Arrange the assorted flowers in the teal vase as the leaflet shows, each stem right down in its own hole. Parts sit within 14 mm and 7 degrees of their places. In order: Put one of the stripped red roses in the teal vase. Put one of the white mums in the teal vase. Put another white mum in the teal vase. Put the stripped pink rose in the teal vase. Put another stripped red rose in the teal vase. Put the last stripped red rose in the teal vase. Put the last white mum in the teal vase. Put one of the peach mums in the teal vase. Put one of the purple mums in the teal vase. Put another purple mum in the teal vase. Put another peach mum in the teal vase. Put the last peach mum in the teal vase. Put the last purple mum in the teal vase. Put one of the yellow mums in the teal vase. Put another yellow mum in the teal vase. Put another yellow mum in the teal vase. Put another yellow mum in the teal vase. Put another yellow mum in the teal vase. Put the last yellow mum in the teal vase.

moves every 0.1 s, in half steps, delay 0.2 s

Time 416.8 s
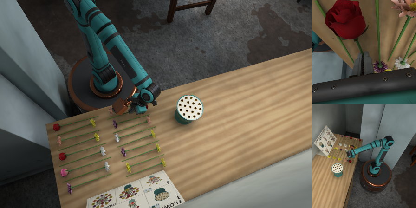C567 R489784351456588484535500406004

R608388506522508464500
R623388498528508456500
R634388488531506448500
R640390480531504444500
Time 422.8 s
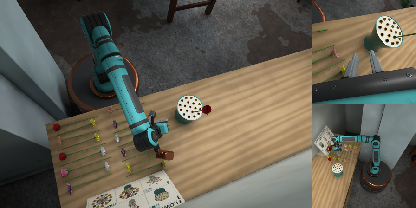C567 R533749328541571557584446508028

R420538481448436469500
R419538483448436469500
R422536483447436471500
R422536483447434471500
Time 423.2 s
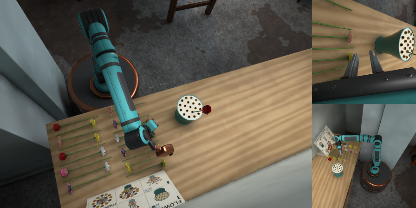C567 R521755326536579550566441547028

R423536481446434472500
R423536481446434472500
R426534480449434472500
R426536480448434474500
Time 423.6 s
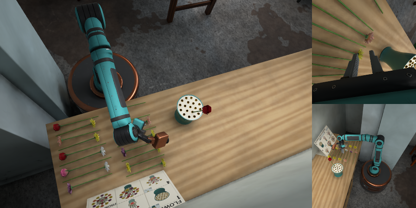C567 R507762322534587536527455585028

R430538481449436475500
R438540484451440476500
R450540487459448479500
R472542495469462486500
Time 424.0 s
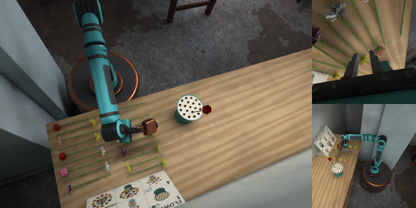C567 R495768318538590523487481597028

R490542500481476492500
R499532504
hold
R501504503498500499500
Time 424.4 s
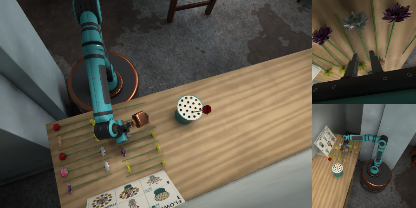C567 R490775317541590516466499594028

hold
hold
hold
hold
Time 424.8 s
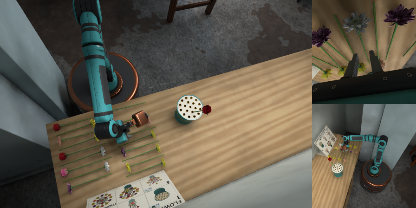C567 R490777317542590515465500594028

hold
R501498503
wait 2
R508512506
R516526509
R525544513
R530554513
R527554514
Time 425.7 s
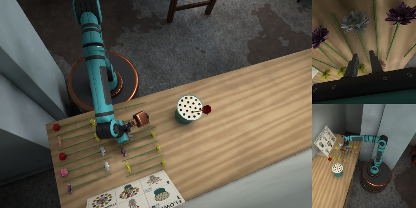C567 R492780318542590516465500594028

R522544510
R513530509
R508518506
R505508503
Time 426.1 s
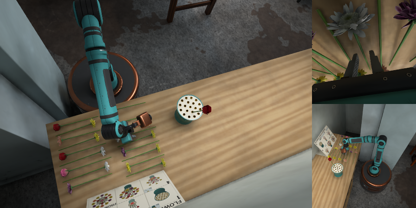C567 R496788320541590516465500594028

hold
hold
hold
R499498502499500502478
hold
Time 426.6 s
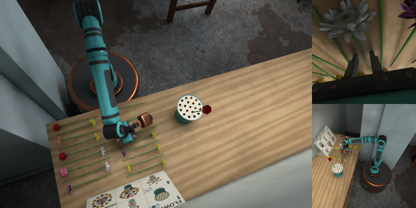C567 R497790320542590516465500594028

hold
hold
hold
hold
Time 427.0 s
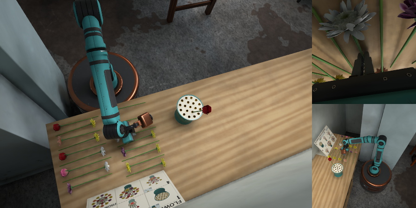C567 R497790320541590515465500594004

R499474502
R501448503
R510422507496494502500
R524408512490488508500
R545396524480478518500
R563386536470468526500
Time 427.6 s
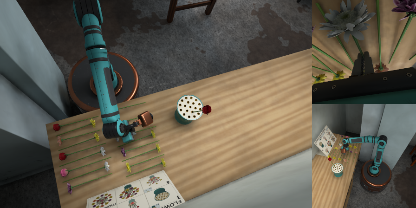C567 R497784320541590515464500593004

R576378548463458533500
R583374555459454538500
R587374558460452540500
R589376557459452542500
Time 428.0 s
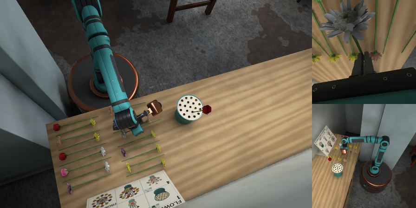C567 R506766325527596507449508586004

R591376558460452543500
R594376558460454543500
R599376557462454544500
R603376555462456544500
